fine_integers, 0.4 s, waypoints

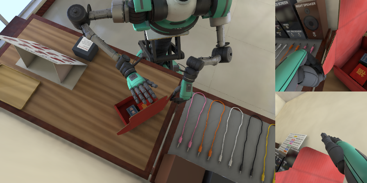R 519 -245 271, 81 40 -43, 48 -1 88, 29, tips 55 104 74, 26 142 100, 4 153 102, -17 144 97, -40 123 85. L 504 -106 130, 0 -42 -91, -100 2 -1, 0, tips 14 -41 124, 22 -50 126, 4 -48 125, -13 -47 121, -28 -49 109. Base. Camera 720 -365 975, -32 9 -94, 19 98 3
51854,-24511,27078,14419,18318,13256,2853,5498,10387,7438,2630,14153,9966,410,15328,10188,-1723,14440,9715,-4003,12281,8527,50441,-10556,13011,19592,-20107,4343,0,1446,-4118,12380,2153,-5000,12557,357,-4830,12482,-1286,-4741,12123,-2792,-4882,10908,0,0,0

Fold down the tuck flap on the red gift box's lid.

51938,-24528,27044,14421,18320,13256,2800,5498,10390,7431,2635,14295,9720,407,15326,10191,-1722,14449,9706,-3991,12199,8602,50438,-10647,12897,19592,-20105,4337,20,1637,-5095,12089,2047,-4290,12254,458,-4626,12380,-1283,-4714,12118,-2787,-4848,10902,-3,-5,-3
